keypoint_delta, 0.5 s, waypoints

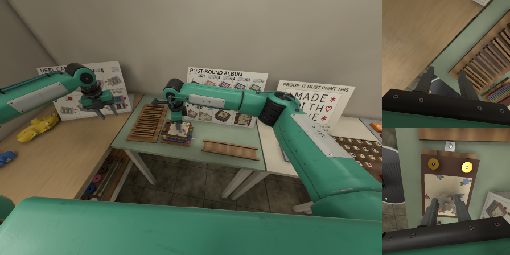R -66 499 430, 0 100 0, -9 0 100, 33. L -405 448 450, 1 100 1, 91 -1 41, 49. Camera 1392, 0 77 64, 100 0 0

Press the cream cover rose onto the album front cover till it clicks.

R500510500500500506501500494 L501501502498500498498499498
